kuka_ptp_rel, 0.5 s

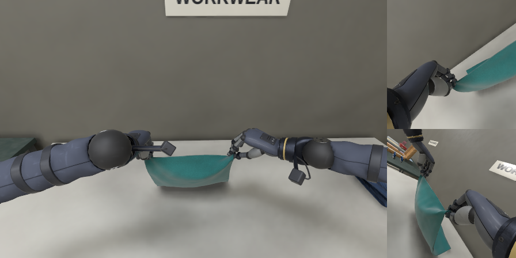R joints 104 59 -118 108 7 9 83, 572 -125 1065, 34 50 -79, 45 65 61, 0, tips 18 43 124, 21 55 127, 4 47 126, -12 47 121, -28 49 109. L joints 79 45 -74 123 36 -88 74, 555 140 1067, 28 1 -96, -96 -2 -28, 0, tips 18 -50 121, 24 -57 126, 5 -51 123, -13 -50 122, -28 -51 109. Torso joints 707. Base. Head 0 33. Camera 139 0 1439, 84 0 -54, 0 -100 0

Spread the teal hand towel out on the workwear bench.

R: PTP_REL {A1 -4.87, A2 4.59, A3 0.06, A4 6.50, A5 -2.11, A6 -0.88, A7 -4.19}
L: PTP_REL {A1 -2.26, A2 1.10, A3 -1.66, A4 4.51, A5 5.04, A6 -3.27, A7 3.41}
